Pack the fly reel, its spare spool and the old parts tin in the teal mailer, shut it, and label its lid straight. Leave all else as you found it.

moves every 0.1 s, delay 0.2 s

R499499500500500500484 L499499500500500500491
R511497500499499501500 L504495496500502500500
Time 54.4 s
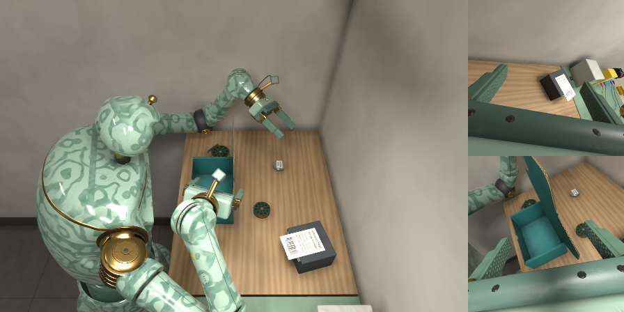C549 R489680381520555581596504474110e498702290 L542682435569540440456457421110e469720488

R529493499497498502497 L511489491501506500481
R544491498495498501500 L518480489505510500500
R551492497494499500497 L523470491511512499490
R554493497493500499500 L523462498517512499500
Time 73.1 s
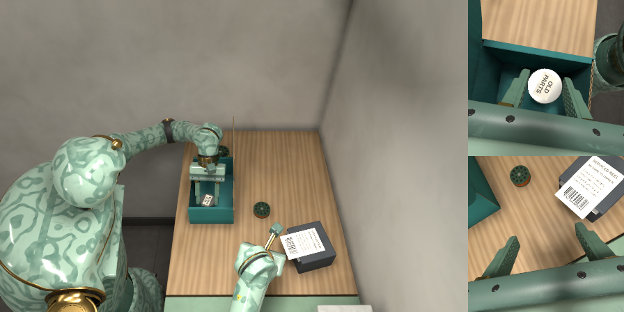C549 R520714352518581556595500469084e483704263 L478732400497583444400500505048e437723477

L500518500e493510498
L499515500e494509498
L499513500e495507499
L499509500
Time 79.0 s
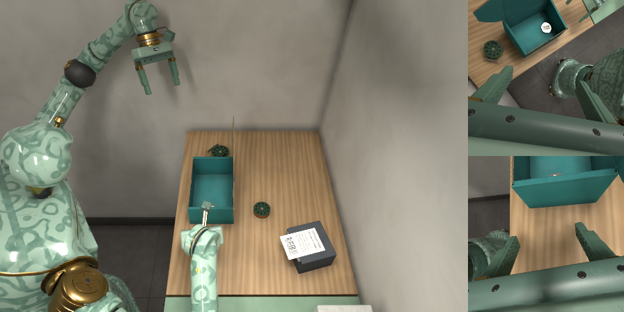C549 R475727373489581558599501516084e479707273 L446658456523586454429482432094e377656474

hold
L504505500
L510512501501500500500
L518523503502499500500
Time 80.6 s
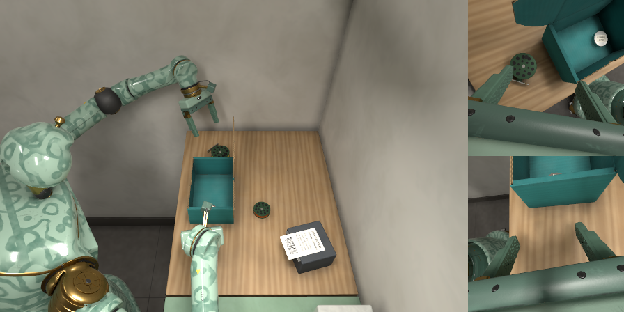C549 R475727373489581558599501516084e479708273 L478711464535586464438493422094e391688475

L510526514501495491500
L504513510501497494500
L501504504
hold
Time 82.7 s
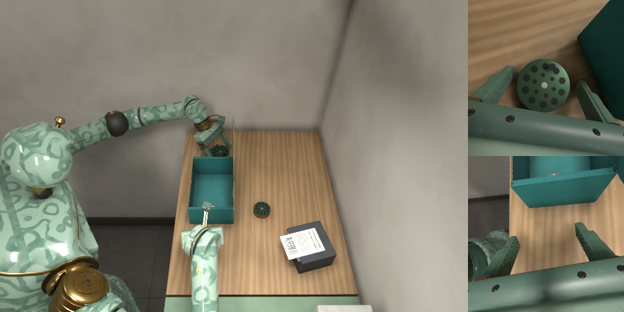C549 R475726373489581558599501516084e479708273 L488744465546583468443500418094e392708471

hold
L500499500500500500467
hold
hold
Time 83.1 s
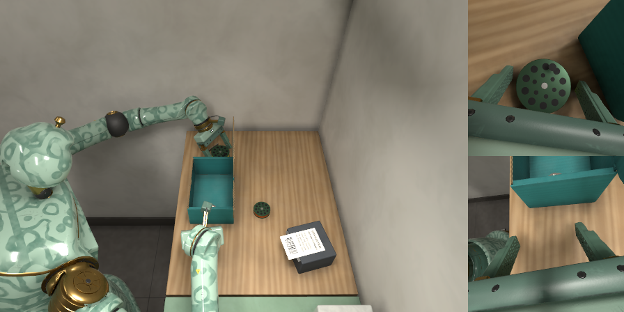C549 R475726373489581558599501516084e479708273 L488744465546583468443500418087e392708471

L499499500
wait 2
R505499494498498497500 L499492500
R512499488496496493500 L499484500
R522499478493493488500 L499476499500497500500
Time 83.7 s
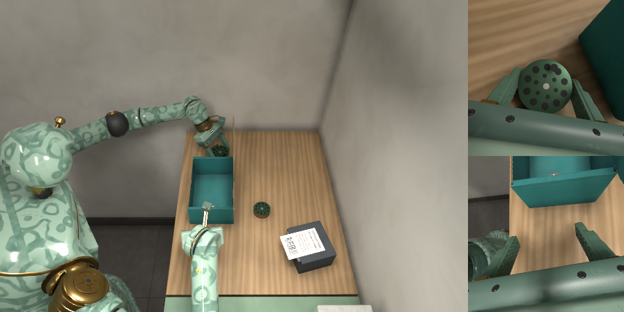C549 R476726372490582557598500517084e478707272 L488743465546583468443500418071e392708472

R531499469490490483500 L499475499500493500500
R537498463488487480500 L499480500500487500500
R539497462487487478500 L499486500500483500500
R538496465489487478500 L498490500500481500500e493505504
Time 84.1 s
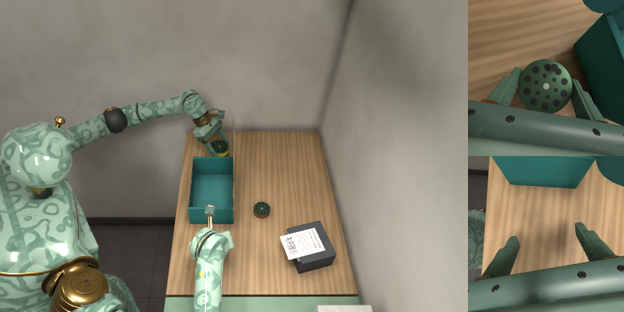C549 R490726359505590544591478535084e476700267 L488734465550583475455500411071e391704473

R537495469492487479500 L498491500500481500500
R535493475497487481500 L498492500500481500500
R531492481501487483500 L498492500500481500500
R527490488506486485500 L497491500499481500500
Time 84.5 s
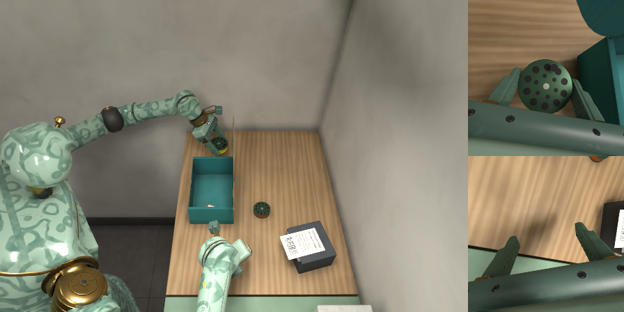C549 R504724348521590539576460551084e471694260 L488731466554583488479500402071e388705475

R523488494511485487500 L497491500499481500500
R519485500516485489500 L497491500500481501500
R517484505520485490500 L497491500500481501500
R515483507522485491500 L497491500500481501500e503484501
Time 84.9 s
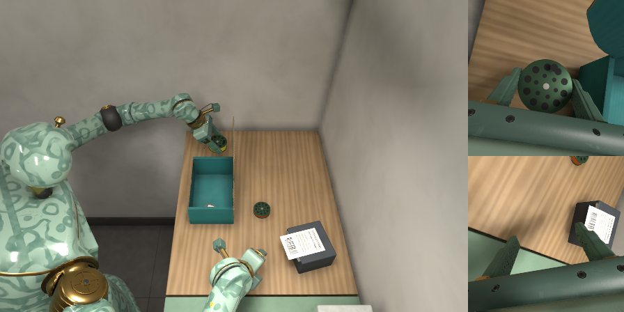C549 R514720345528578556554439558084e463688252 L487728466555583503507499400071e388704475

R514483507522487493500 L496492500500481500500e502477502
R512485506521492494500 L496491501500481500500e502474501
R510487505520497495500 L495490500499481500500e504474499
R507489505519502498500 L495491500499480501500e506473497
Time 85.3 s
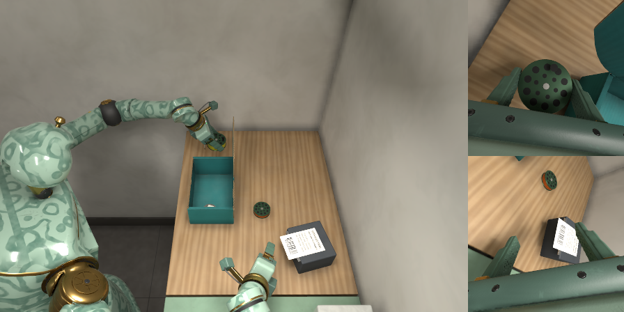C549 R521712348522550584536416541084e459686249 L485724466551583520538499407071e389696476

R505490504519507501500 L495491501499480501500e507473495
R502493504518512504500 L496491501500481501500e509476492
R500495503517517506500 L495490499500481500500e509477491
R499497501516520508500 L495491498500481500500e510477489
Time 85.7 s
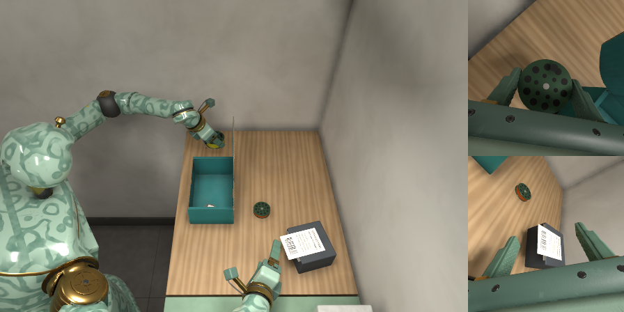C549 R523709350530529591539410516084e457685248 L484721466544584531560498420071e392685474

R499497500515522509500 L495491498500481500500e511477487
R499497500515523509500 L494491494500481501500e512481485
R499498501515523509500 L494492489500481500500e513484484
R501498503514522510500 L494493483500481500500e515481480
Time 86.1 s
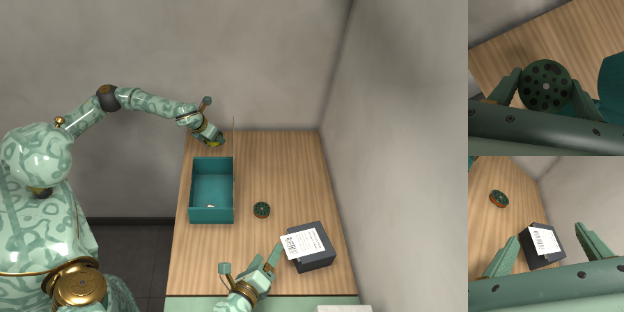C549 R523708351554515582551416482084e453686246 L482718465533585542580498440071e396676469

R503499504512521511500 L494494479500480500500e516482477
R507500509509520513500 L493494473501481501500
R512502514506518515500 L493495467501481501500
R517504520503515518500 L493496463501481500500
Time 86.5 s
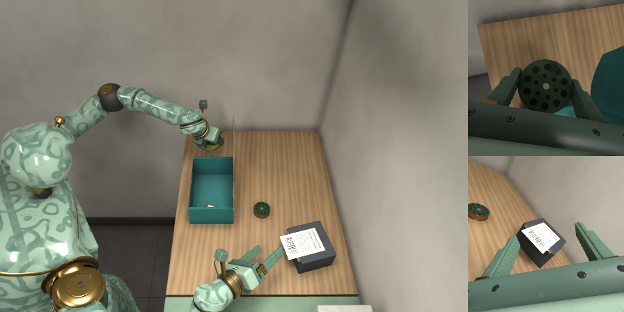C549 R525708354576515563555433450084e459689249 L479715454518584551595499468071e403669459

R521504526501513521500 L493496460501481500500
R524504532499511524500 L493497460501481501500e517491462
R526505536497508526500 L493497463500482501500e515492463
R523506539495505526500 L496498477500489500500e508495477
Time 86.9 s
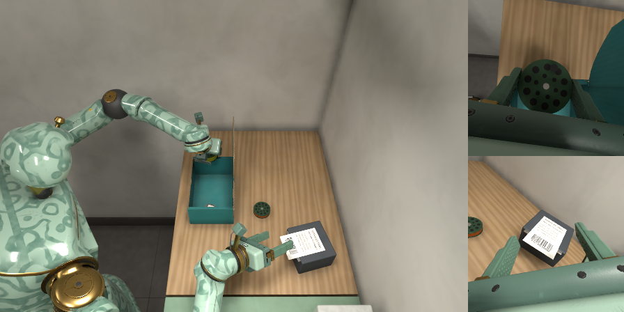C549 R535710366577540549563452439084e475695265 L476714438502584555600500496071e411665445

R517506541495502525500 L498498492
R507509542495497524500
R497510541495492522500
R485513540496487520500 L499499499
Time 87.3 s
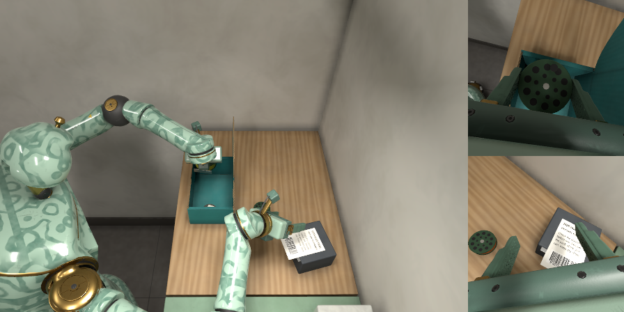C549 R541713382560566545575471441084e488693288 L476714434499584554600500503071e413664439

R476515540498484518500
R469516538498481516500
R466516535499480513500
R472512526500484510500
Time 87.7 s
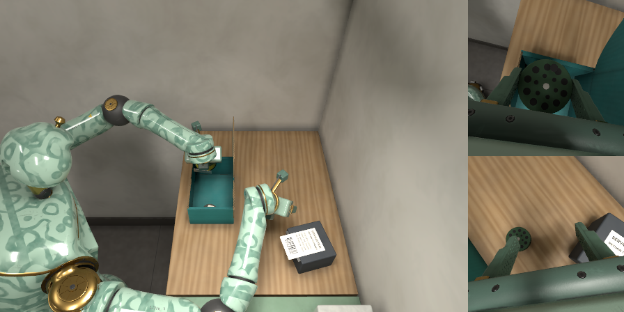C549 R530721400525582551594493465084e491693304 L476714434499584554600500502071e413664439

R481508516500489506500
R491503507500494503500
hold
hold
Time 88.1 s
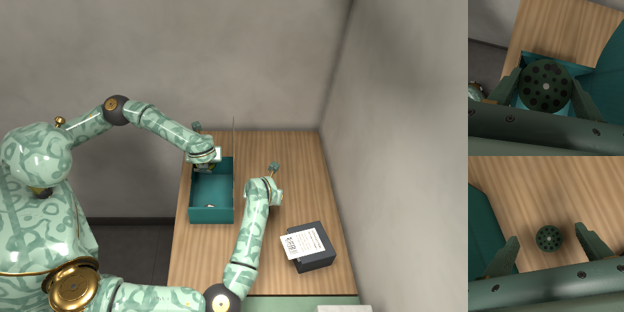C549 R523724406512584554598500479084e492695311 L476714434499584554600500502071e413664439

hold
R499503500500501500497 L500503499
R499507500 L501509499
R499511500 L503518499
R499515499 L504525499
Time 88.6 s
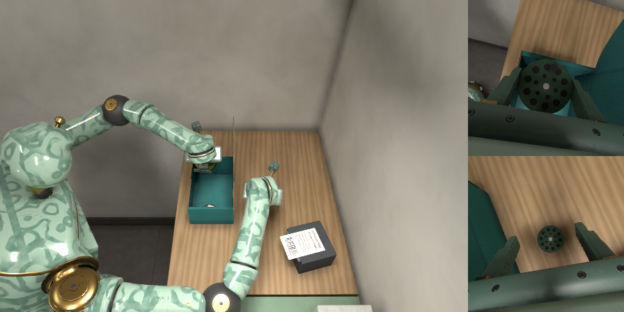C549 R523725407512584554598500478081e491696311 L476716434499584554600500502071e413665439

R499518499 L505530498
R500520500 L505531498501501500500
R499520500 L504529498
R499519501 L503525498
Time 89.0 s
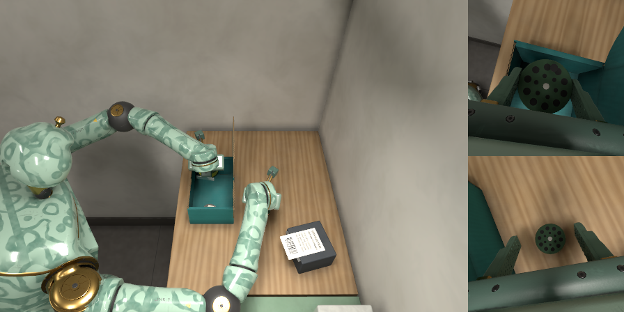C549 R523732407512584554598500478081e491700310 L478727434499584555600500502071e416673438

R499516501 L502521499
R500513501e500503502 L500518499
R500510501 L500515499
R500508501500500499500 L499512499
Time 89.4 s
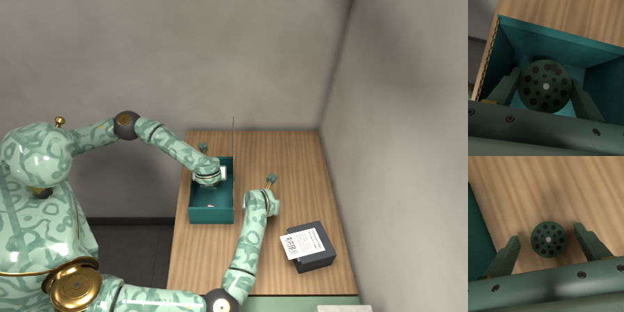C549 R523740407512584554598500478081e491703310 L479738433499583555600500502071e417680438

R499506501 L499509499
R499504501 L500505500
hold
hold
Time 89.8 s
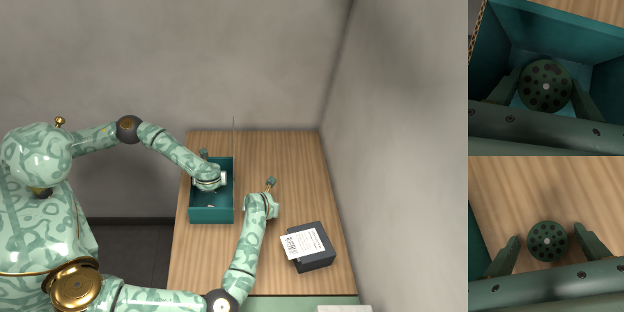C549 R523743408512584554598500478081e490705310 L479743433499583555600500502071e418683437

R499499499500500500466 L499499499500500499511
hold
L499499500500500500500
R500499500
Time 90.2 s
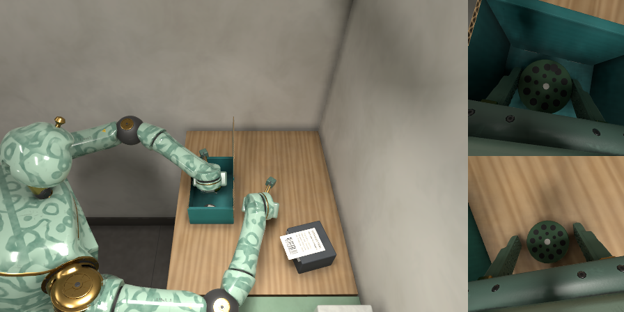C549 R523744408512584554598500478057e490705310 L479743433500583555600500501082e418683438

hold
hold
hold
R499491500 L499495499
R499482499 L499489499
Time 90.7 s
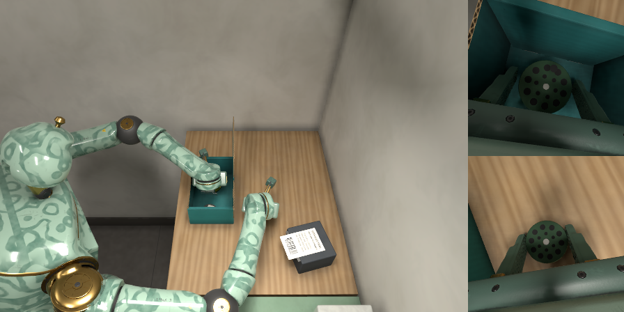C549 R523744408512584554598500478057e490705310 L479743433499583555600500502082e418683438

R500469496500502500500 L499479500
R501459491499504500500 L499471500
R502452484499506500500 L497462500
R504449479498508499500 L496455501500501500492
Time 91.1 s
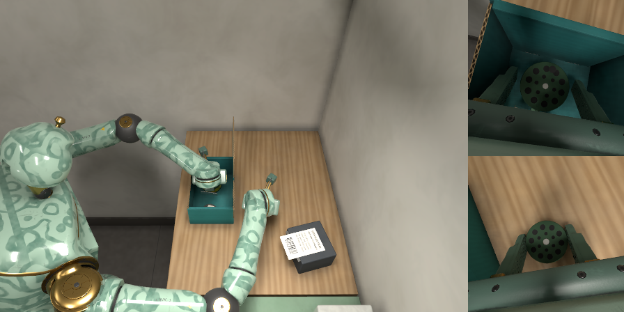C549 R524735407513584553597500476057e491699309 L479737433499583555600500501082e417678438

R504448476498510499500 L497450504501503500500
R503449476498510500500e499469489 L499449510501506501482
R500451477498510500500e497470488 L500454516501511503500
R497453479499511500500 L499462523502515504489
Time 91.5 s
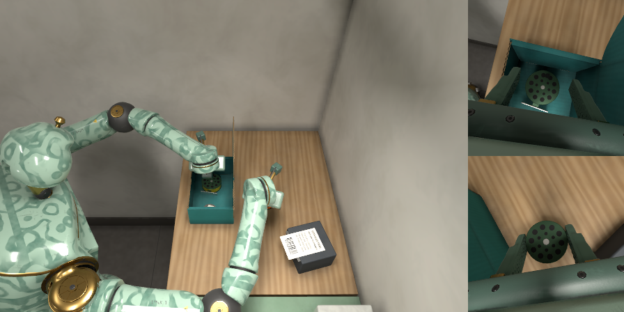C549 R525711396521585549593498463057e491688304 L478715435502583556600500496060e413665438

R489457481499512500500 L489477528501518507500
R482462483499513500500 L478491531501521510491
R473468487499514500500 L469503532501522513500
R466473490500515500500 L467510531500523514496
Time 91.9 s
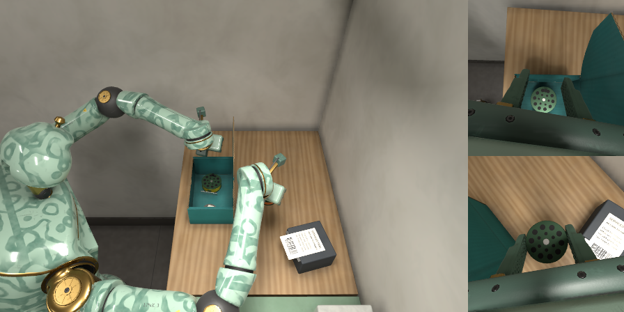C549 R521693388529585543585498447057e489677300 L474705446508583556595510471040e405657448

R458478492500517500500 L470513528500524515500e471502536
R452482494500518501500 L475512525500524514500e474505530
R450487497500518501500 L481511521500524514500
R453492500501518501500 L487511518500525513500
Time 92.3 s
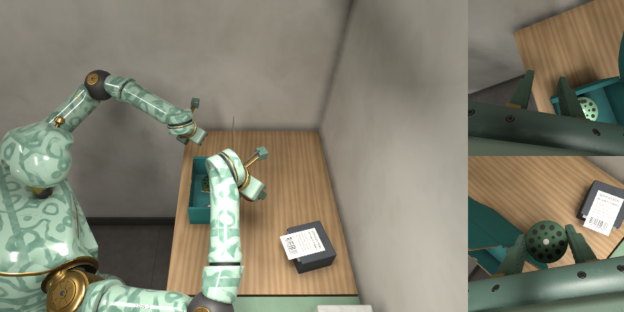C549 R504683384538585535570498429057e486666298 L462709458511584553575528440036e393657463

R459497504501518501500 L491509516500526512500
R466504509500518501500e488469521 L492510514500526512497
R476512515500518500500e489473527 L494510514500525512500
R484519520501518500500 L494510514500525512500
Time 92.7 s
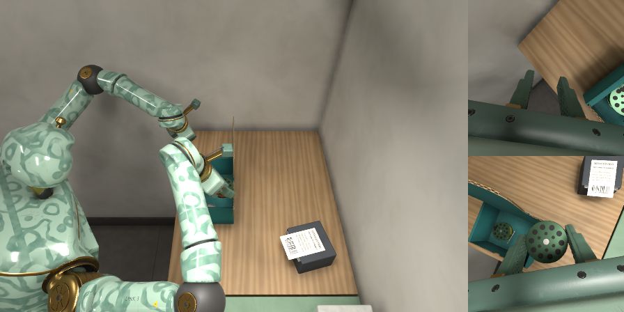C549 R489682384545585526551500414057e481653303 L458714465514586549546538420035e385658470

R494527525501518499500 L494510513500526512500
R501533530500518499500 L494510513499526512500
R506538533500518499500 L494510514499526512500
R508539534501518499500 L493510514500526512500
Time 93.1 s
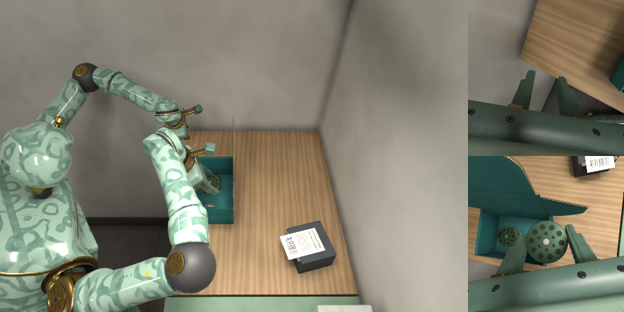C549 R484692394551585513526499404057e479647320 L456718470516589544506543410033e380660475

R508538533501517498500 L493510513500526512500
R507535531501516498500 L493509513500526512500
R506527523501512499500 L493510514500526512500
R504517514501507499500 L493509514500526512500
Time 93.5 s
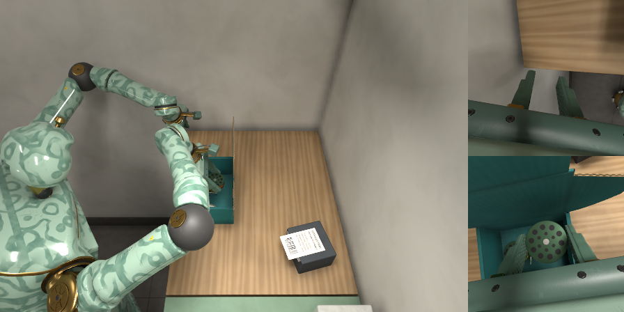C549 R488710409554584498497499400057e476652341 L453723477515592536459539418033e376661477

R502507506500503500500 L492509513500526512500
R500501502500501500500 L492509513500525512500
L492509513500524512500
L494508512500523511500
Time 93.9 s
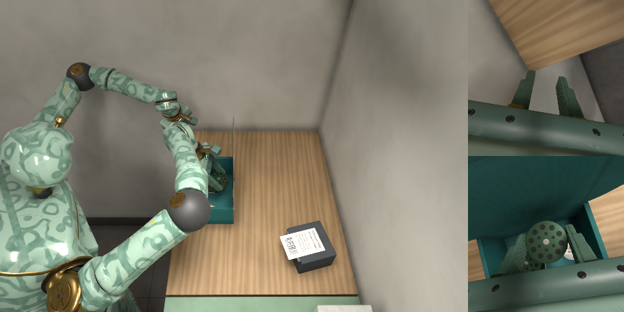C549 R489715413554584494490500400057e475655347 L449728483511594531425529440033e373663479

L495506508500518508500
L497503505500511505500
L498501502500505502500
hold
